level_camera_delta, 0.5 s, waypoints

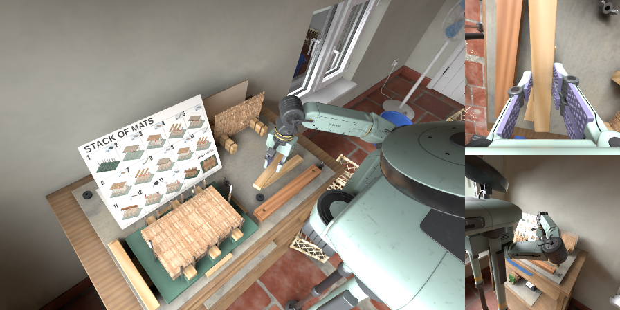R 230 758 620, 1 100 -1, -81 1 58, 29. Base. Camera 891, 8 76 65, 99 -11 0

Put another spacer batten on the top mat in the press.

R379413391498430500471 B500500500
